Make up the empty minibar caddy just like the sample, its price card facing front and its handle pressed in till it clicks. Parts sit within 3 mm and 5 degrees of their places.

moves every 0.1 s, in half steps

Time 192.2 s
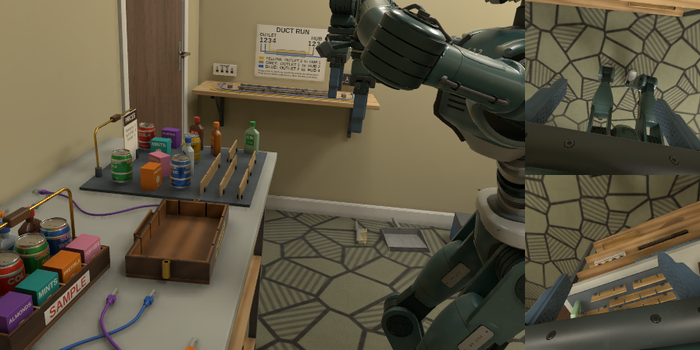C521 R549553550500600500474500403110e592508611 L550555481501600501525499597110e545511406

R500500500500500500460
R505500522500512500460
R513500555500532500460
R521500586500550500460
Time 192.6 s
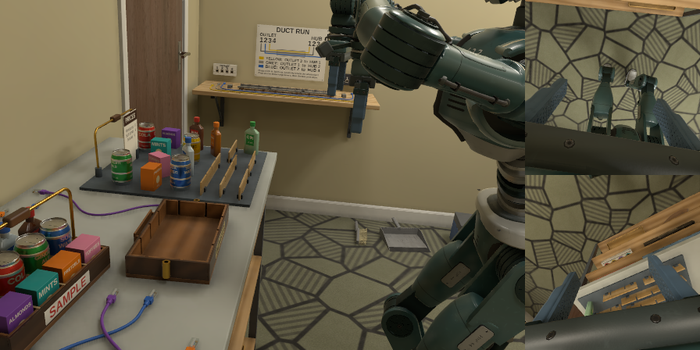C521 R551553557500600500460500408082e595509614 L550555481501600501525499597110e545511406

R523500600500560500460
R524500604500562500467
R524500604500562500500e582510542
R526500604500562500500
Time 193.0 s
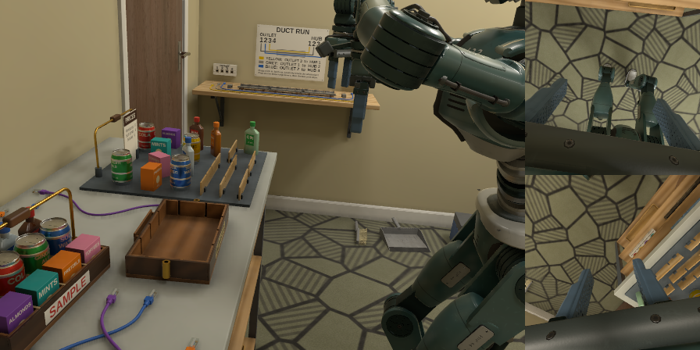C521 R556553579500600499424500435046e612512624 L550555481501600501525499597110e545511406

R526500604500562500500
R528500603500562500500
R528500603500562500500
R529500601502562500500
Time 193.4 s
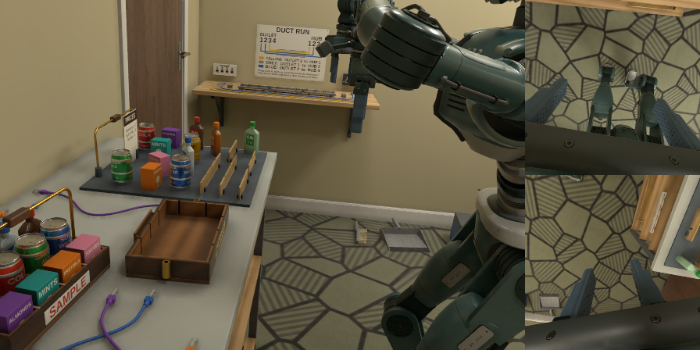C521 R562553601500600499403500475045e627516629 L550555481501600501525499597110e545511406

R529500601502562500500
R531500601500564500500
R533500599500562500500
R535500598500562500500
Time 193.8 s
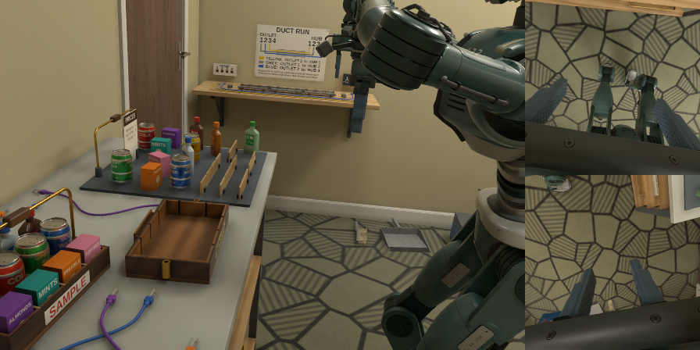C521 R569553622500600499402500520045e639520631 L550555481501600501525499597110e545511406

R535500598500562500500
R535500598500562500500
R535500598502562500500
R532500591502558500500
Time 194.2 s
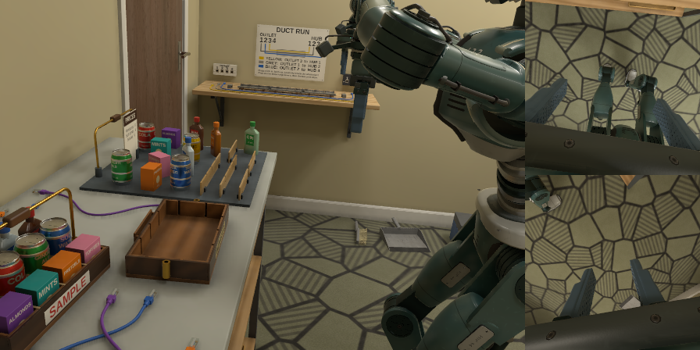C521 R577553642500600500421500561045e646523631 L550555481501600501525499597110e545511406

R531500579500552500500
R521500554500534500500
R509500525502514500500
hold
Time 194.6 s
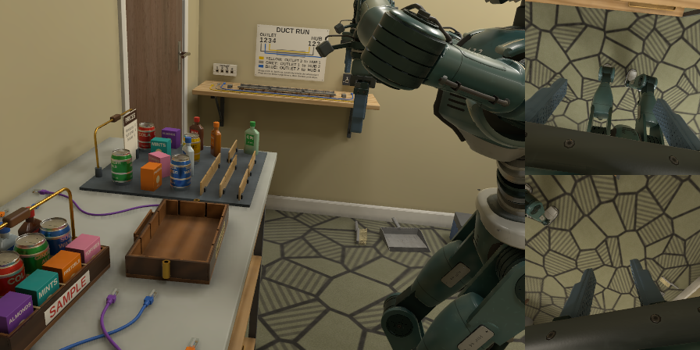C521 R580553651500600500435500576045e648524631 L551555481501600501525499597110e545511406

hold
R498500498500500500500
hold
R500500500 B501500503
B502502512
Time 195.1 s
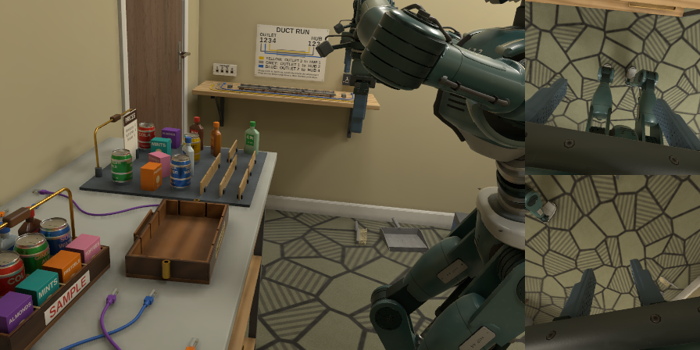C521 R580553651500600500435500576045e647524631 L550555481501600501524499597110e545511406

B504504524
R498498498 B506506536
B509507546
B511509556
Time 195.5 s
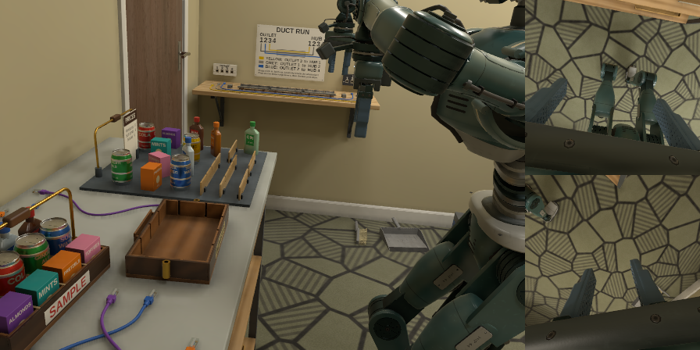C521 R562553643500600500428500569045e631524630 L549555471500600501515499599110e551511396

B512510565
B512512572
B513513577
B514513580
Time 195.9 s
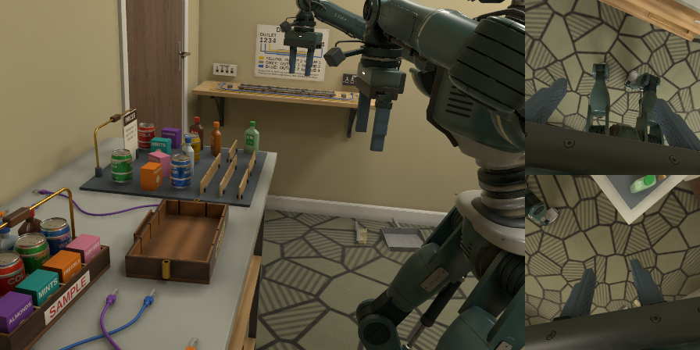C521 R528553622500600500416500553045e598524622 L550555450500600501495499600110e567511377

B514513581
B514513581
B514513578
B513512574
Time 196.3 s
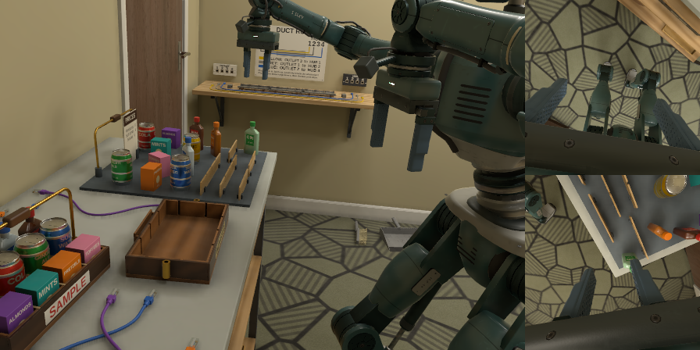C521 R494553588500600500405500532045e563524605 L556555427500600501472499596110e589511360

B512511568
B511509561
B509508552
B507506542
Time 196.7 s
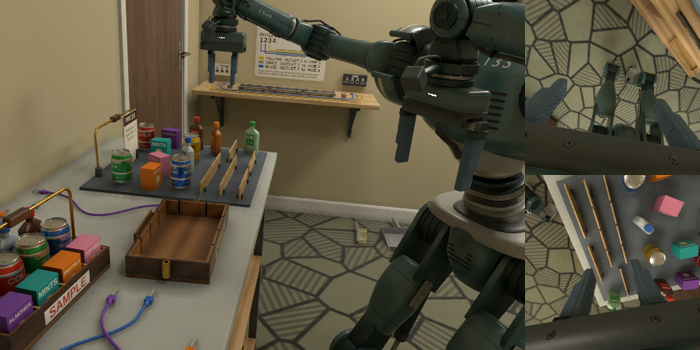C521 R474553558500600500401500515045e538524587 L564555410500600501455499589110e609511350

B505505530
B504503518
hold
hold
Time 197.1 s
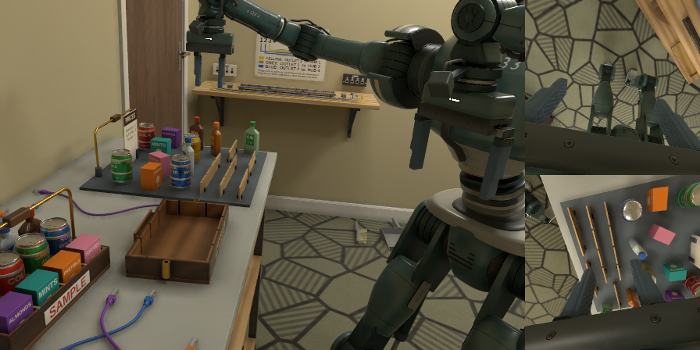C521 R469553547500600500400500509045e531524580 L567555405500600501449499586110e616511348

hold
hold
hold
hold
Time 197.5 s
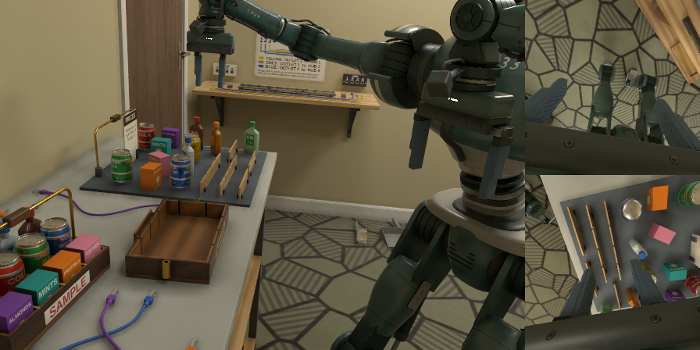C521 R469553547500600500400500509045e531524580 L567555405500600501449499586110e616511348

hold
R506508533500504500500
R510520561500506500500
R509548553
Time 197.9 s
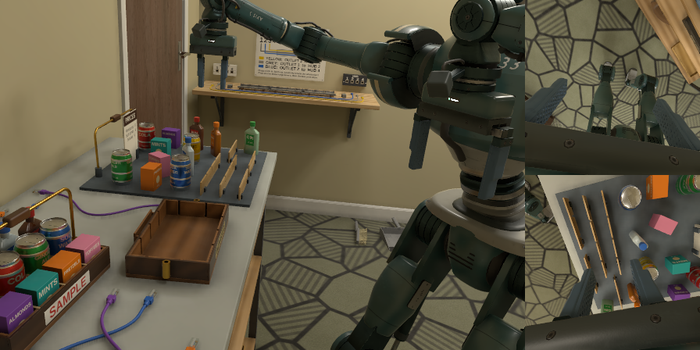C521 R470555555500600500401500511045e535525582 L567555405500600501450499586110e616511348

R503574522500502500500
R501590504
R500592500
R500592500
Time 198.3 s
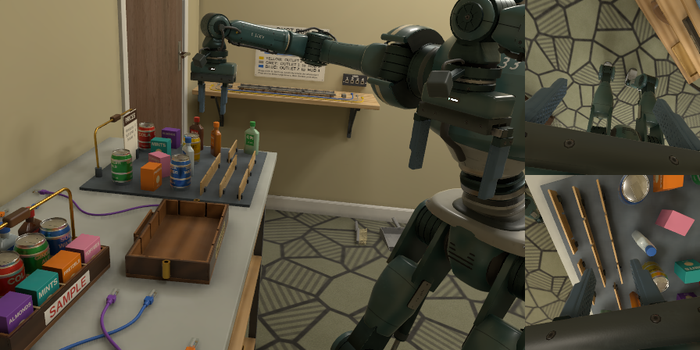C521 R471574556500600500401500512045e539528586 L567555405500600501449499586110e616511348

R500592498
R498592498
R498592498
R500586500
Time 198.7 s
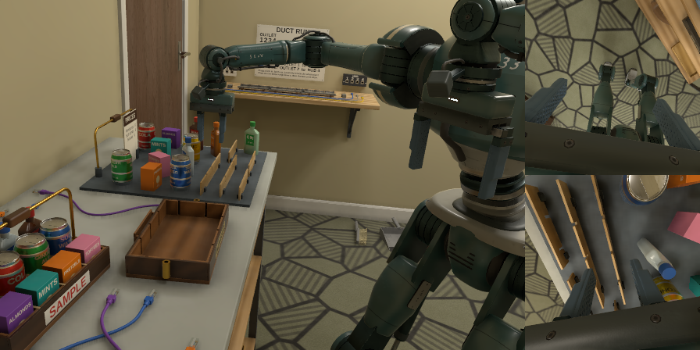C521 R471593556500600500401500512045e539529586 L567555405500600501449499586110e616511348

R500574500
R500544500
hold
R500500500
hold
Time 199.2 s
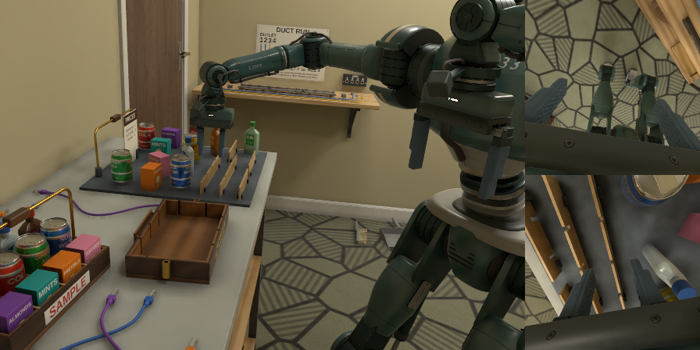C521 R471601556500600500401500512045e538530585 L567555405500600501449499586110e616511348

R500504500500500500473
R503526504500500498500
R505552505502500498500
R503558504
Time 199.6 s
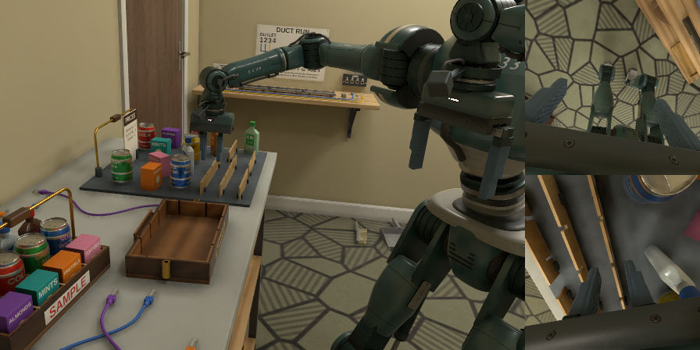C521 R471606557501600500401501512026e537530584 L567555405500600501449499586110e616511348

R500550502
R500528500500500500500
hold
hold
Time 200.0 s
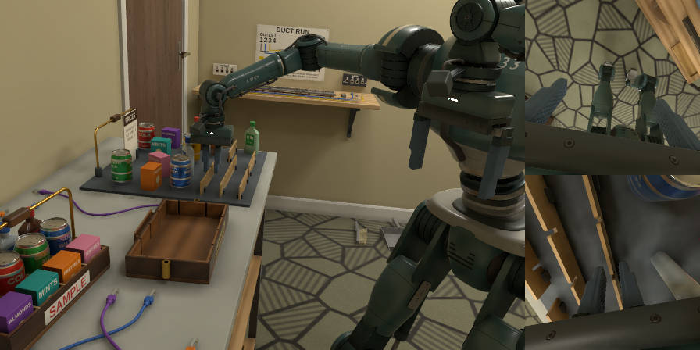C521 R471613557501600501401501512018e535531583 L567555405500600501449499586110e616511348

R500500500500500500482
hold
hold
hold
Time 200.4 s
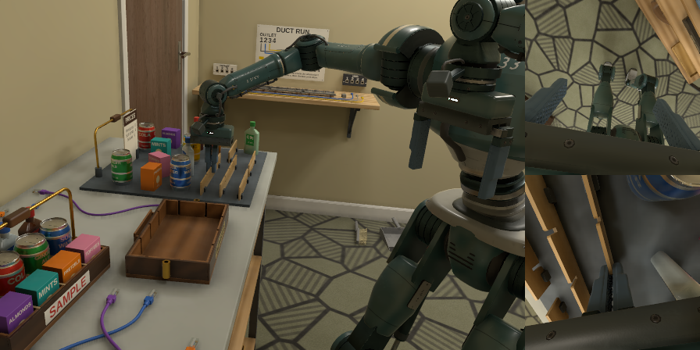C521 R471613557501600501401501512003e535531583 L567555405500600501449499586110e616511348

hold
hold
R500482500
R500464500
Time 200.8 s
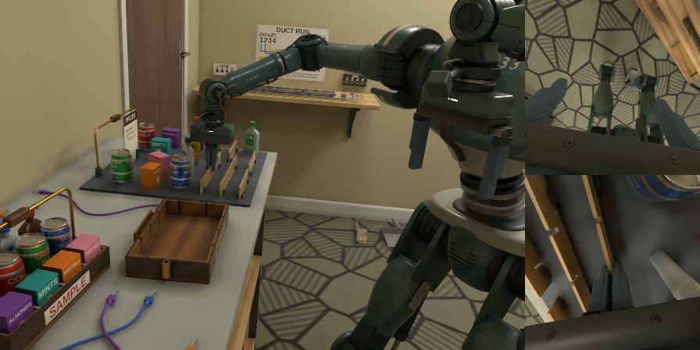C521 R471611557501600501401501512003e536530583 L567555405500600501449499586110e616511348

R500446500
R499436496
R494432467
R489440433
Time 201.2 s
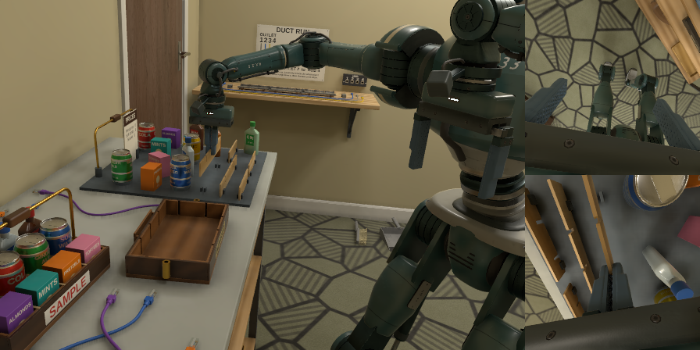C521 R470598553501600501401501512003e537529585 L567555405500600501449499586110e616511348

R485462401500498500500
R483486385e443490453 Le500500500
R482498377500498500500
R480498378500498500500
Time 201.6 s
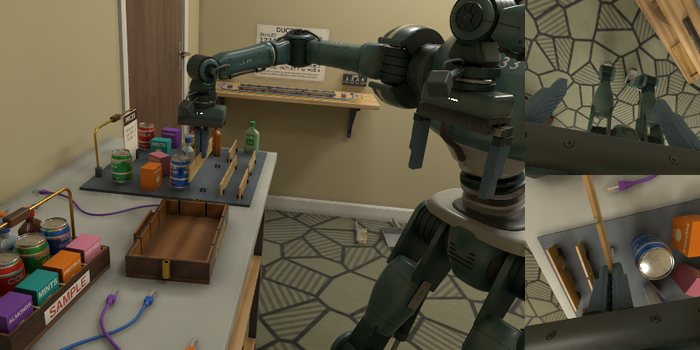C521 R467594529501600501401501511003e526528576 L567555405500600501449499586110e616511348

R482502377498498500500
R480500378498498500500
R482500377
R482500375500498500500e450494410
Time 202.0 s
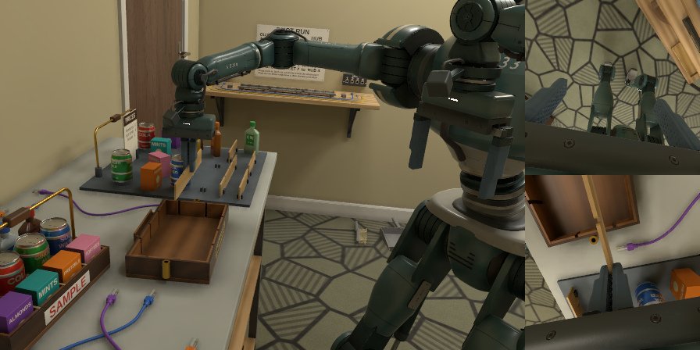C521 R462595503501600501400501510003e514528560 L567555405500600501449499586110e616511348

R480498376498498502500e453490401
R480498378498498502500
R482498377
R482500381500498500500
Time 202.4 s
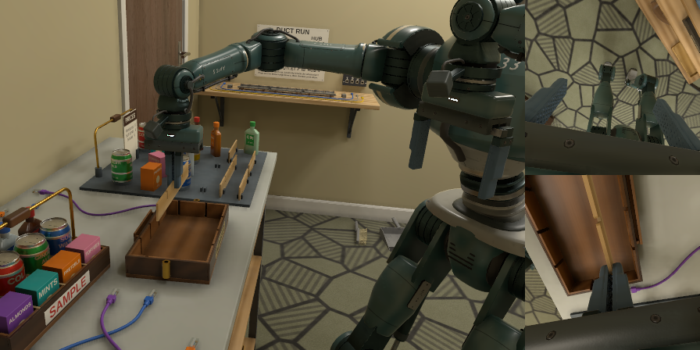C521 R458594477501600500400501508003e505527538 L567555405500600501449499586110e616511348

R484500397
R488500421498498502500
R492498455
hold
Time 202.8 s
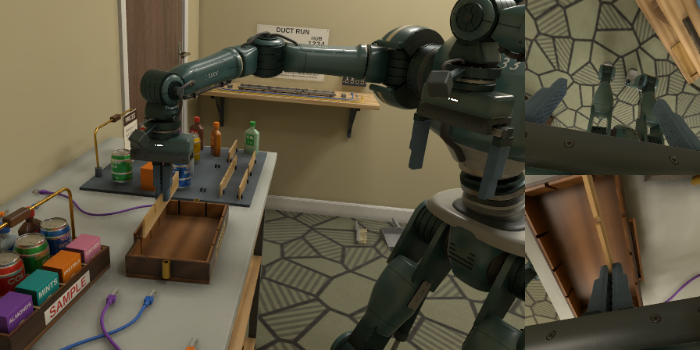C521 R456594463500600500400500507003e503528521 L567555405500600501449499586110e616511348

R498500500500500500500
hold
hold
R503516506496500501500
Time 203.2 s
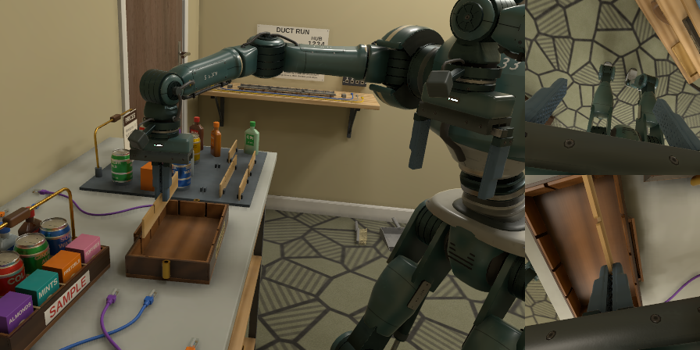C521 R456595463500600500400500507003e503528521 L567555405500600501449499586110e616511348

R504530512494500499500
R504536512494500499500
R503532506496500499500
R500520502
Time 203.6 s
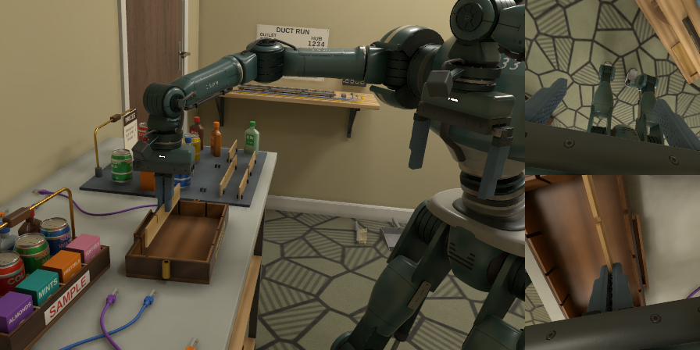C521 R457602465501600496400501507003e503531524 L567555405500600501449499586110e616511348

hold
R500500500
hold
hold
R500506500498500500500
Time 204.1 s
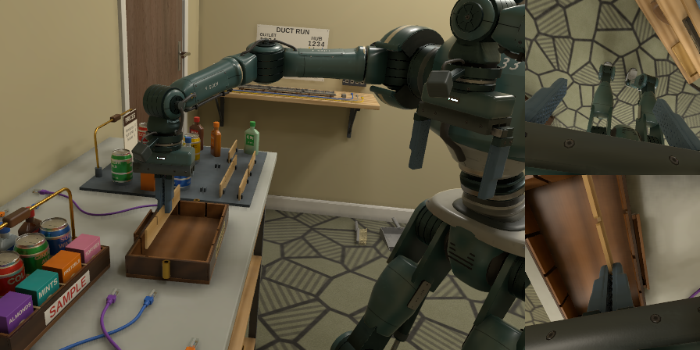C521 R457602465501600496400501507003e503532524 L567555405500600501449499586110e616511348

R500510500
R502512500
R500508500500500502500
R500506502
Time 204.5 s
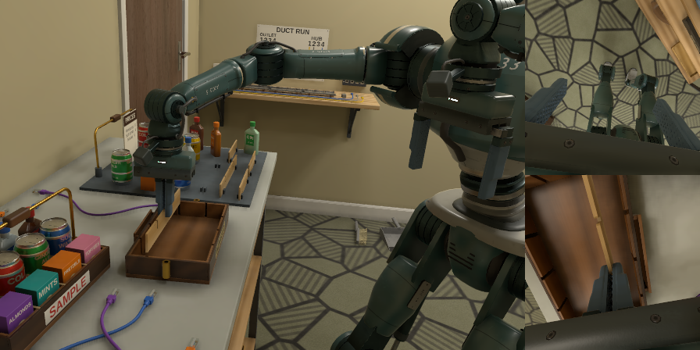C521 R457604465500600495400500507003e503533525 L567555405500600501449499586110e616511348

R501504506
R501504504
R500504502504500499500
R500506500506500499500
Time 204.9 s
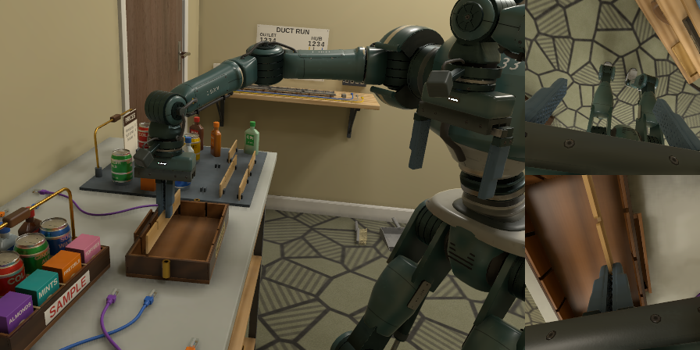C521 R457605466500600497400500507003e503533525 L567555405500600501449499586110e616511348

R500508498506500499500
R500510498506500499500
R500512498
R500516498502500500500
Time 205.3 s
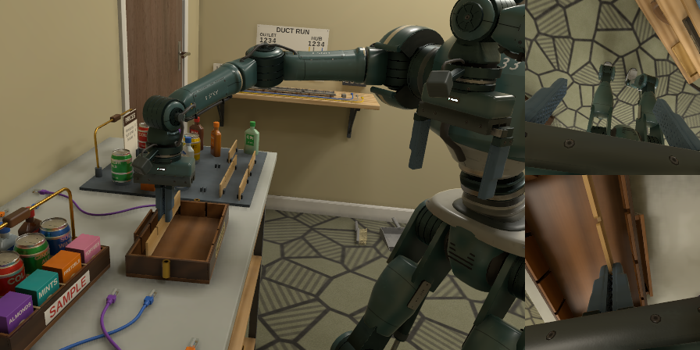C521 R457607466500600500400500507003e503534522 L567555405500600501449499586110e616511348

R500520500
R500522500
R500520498
R500520498
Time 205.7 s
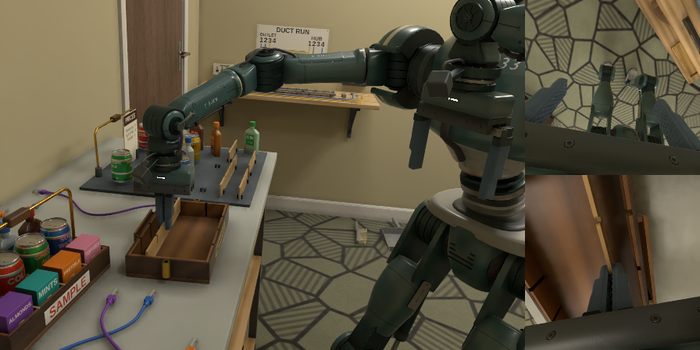C521 R457612466501600500400501507003e503536521 L567555405500600501449499586110e616511348

R500518500
R500512500
hold
hold
R500504500500500500510
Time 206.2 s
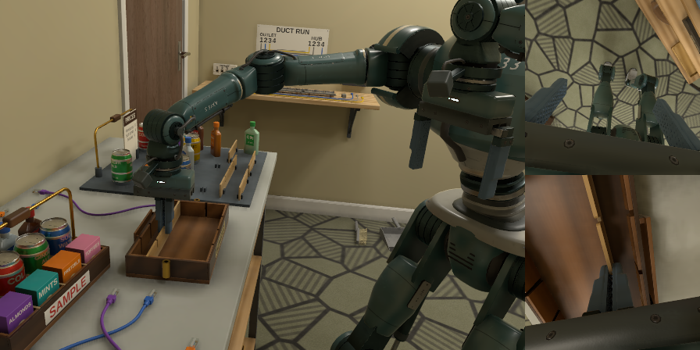C521 R457613466500600500400500507003e503537520 L567555405500600501449499586110e616511348

hold
R500502500
hold
R500480502
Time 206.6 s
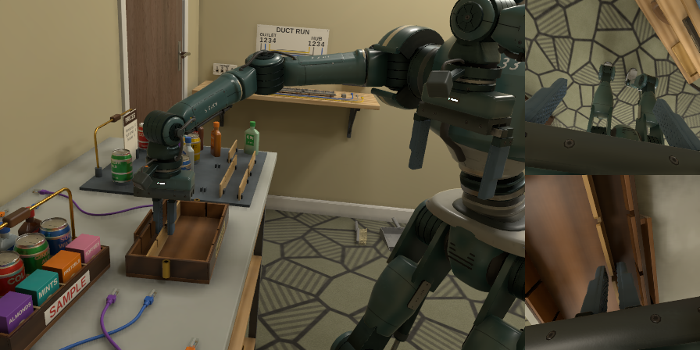C521 R457614465500600500400500507013e503537520 L567555405500600501449499586110e616511348

R500448502
R507430521500500500532
R518440558
R526464593500502500500
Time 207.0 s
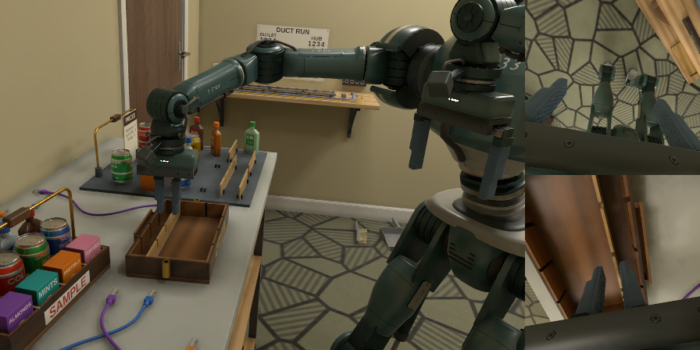C521 R458602471500600501400500507024e503531528 L567555405500600501449499586110e616511348

R531486611
R533496615
R533502617500502498500e540490608
R533502617
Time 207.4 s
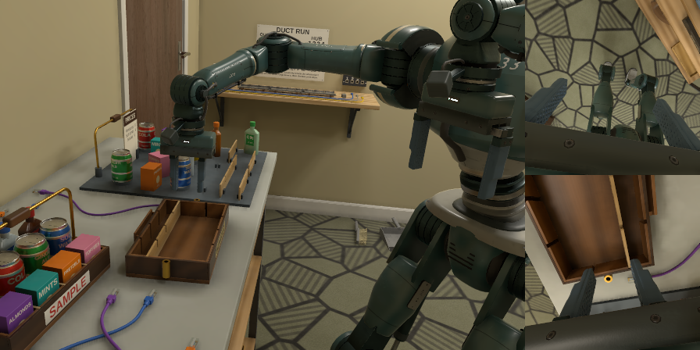C521 R465600494500600500400500508045e510529552 L567555405500600501449499586110e616511348

R533502617500502500500
R535502616
R533500615
R533500615500502498500
